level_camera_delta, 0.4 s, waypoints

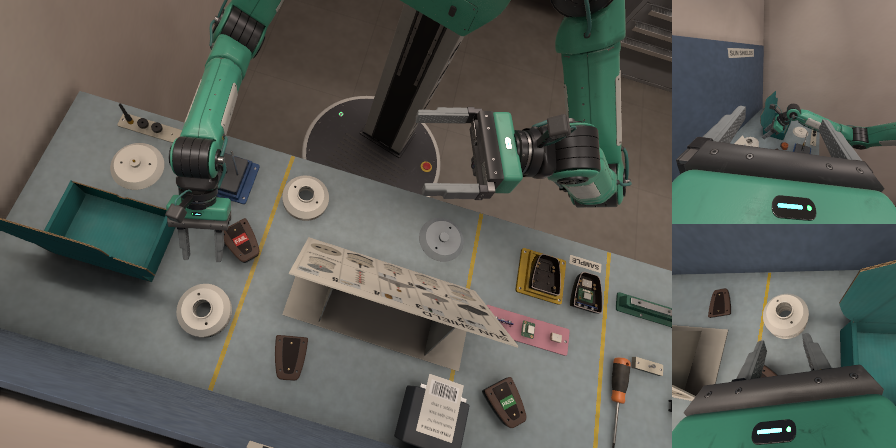R -177 897 229, -1 76 -65, -100 2 4, 54. L 191 553 300, -100 7 0, 0 7 100, 110. Base. Camera 1030, 10 94 32, 99 -11 0

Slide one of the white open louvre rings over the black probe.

R493554413492505501500 L500500500 B500500500
